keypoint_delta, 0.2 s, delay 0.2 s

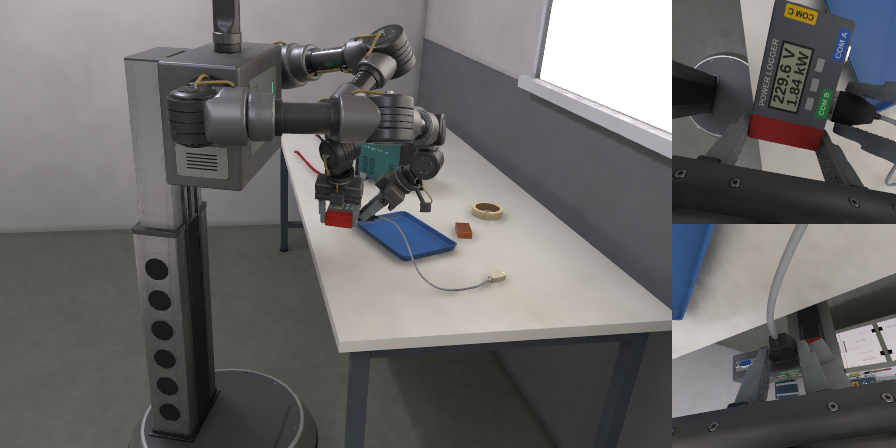R 98 599 1433, -65 73 19, -19 8 -98, 31. L 30 608 1406, 3 95 30, 99 2 -17, 70. Base. Camera 1538, 1 40 91, 100 -4 0

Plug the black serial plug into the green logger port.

R500502501491499470504494529 L501500502491499501510501496
